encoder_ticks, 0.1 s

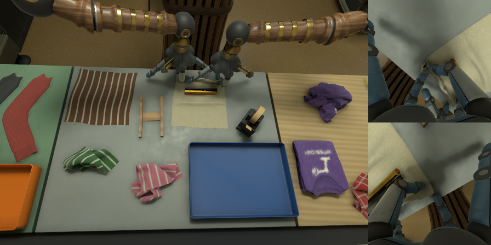R joints 42 64 -136 128 40 -76 -84, 330 -91 20, 0 0 -100, -99 -14 0, 36, tips 0 -28 179, 144 0 159, 0 28 179, -146 0 158. L joints 47 61 -132 126 42 -80 -77, 358 98 24, 0 1 -100, 99 14 0, 11, tips 0 10 177, 146 0 157, 0 -20 179, -144 0 159. Torso joints 478. Base. Camera 890 -125 800, -37 7 -93, 1 100 7
2522,2782,503,3500,2504,1188,1090,36,0,-28,179,144,0,159,0,28,179,-146,0,158,2585,2741,551,3479,2522,1141,1168,11,0,10,177,146,0,157,0,-20,179,-144,0,159,478,0,0,2048

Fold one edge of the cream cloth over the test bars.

2521,2782,503,3500,2504,1189,1090,36,0,-28,178,147,0,157,0,28,179,-146,0,158,2585,2741,551,3479,2522,1141,1168,3,0,4,176,146,0,156,0,-17,179,-147,0,157,478,0,0,2048
